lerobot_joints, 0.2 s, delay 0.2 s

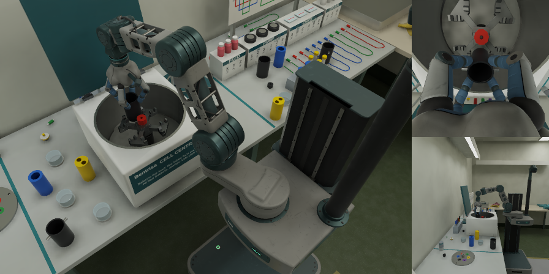R joints 76 4 20 91 0 70 -36, 164 -559 252, 0 0 -100, 71 -70 0, 51, tips 0 -35 157, 35 0 157, 0 35 157, -35 0 157. Torso joints 591. Base. Camera 494 269 1053, -40 -50 -77, -77 64 -1
{"j1.pos": 76.4, "j2.pos": 4.3, "j3.pos": 19.5, "j4.pos": 90.6, "j5.pos": 0.2, "j6.pos": 69.9, "j7.pos": -36.3, "grip.pos": 32, "thumb_x.pos": 0.0, "thumb_y.pos": -35.2, "thumb_z.pos": 156.6, "index_x.pos": 35.3, "index_y.pos": 0.0, "index_z.pos": 156.7, "middle_x.pos": 0.0, "middle_y.pos": 35.2, "middle_z.pos": 156.7, "ring_x.pos": -35.2, "ring_y.pos": 0.0, "ring_z.pos": 157.0, "t1.pos": 591.1, "forward.pos": 0.0, "left.pos": 0.0, "turn_left.pos": 0.0}

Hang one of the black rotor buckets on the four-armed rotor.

{"j1.pos": 78.1, "j2.pos": 1.8, "j3.pos": 22.3, "j4.pos": 96.0, "j5.pos": 0.2, "j6.pos": 61.7, "j7.pos": -35.5, "grip.pos": 23, "thumb_x.pos": 0.0, "thumb_y.pos": -17.9, "thumb_z.pos": 150.0, "index_x.pos": 8.0, "index_y.pos": 0.0, "index_z.pos": 145.0, "middle_x.pos": 0.0, "middle_y.pos": 7.4, "middle_z.pos": 143.8, "ring_x.pos": -6.3, "ring_y.pos": 0.0, "ring_z.pos": 144.0, "t1.pos": 591.2, "forward.pos": 0.0, "left.pos": 0.0, "turn_left.pos": 0.0}
